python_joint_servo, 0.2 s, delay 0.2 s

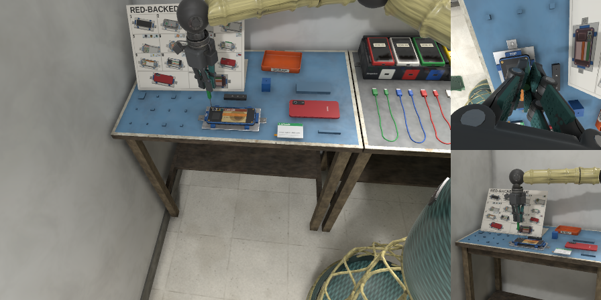R joints 92 23 88 79 92 89 45, 862 -16 958, 0 -1 -100, 19 -98 1, 6. Torso joints 635. Base. Camera 271 425 1585, 46 -37 -81, -72 -69 -9
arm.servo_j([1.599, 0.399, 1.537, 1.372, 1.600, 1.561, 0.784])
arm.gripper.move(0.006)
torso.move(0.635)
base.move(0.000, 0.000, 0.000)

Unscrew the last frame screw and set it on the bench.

arm.servo_j([1.596, 0.400, 1.539, 1.372, 1.597, 1.561, -0.060])
arm.gripper.move(0.000)
torso.move(0.629)
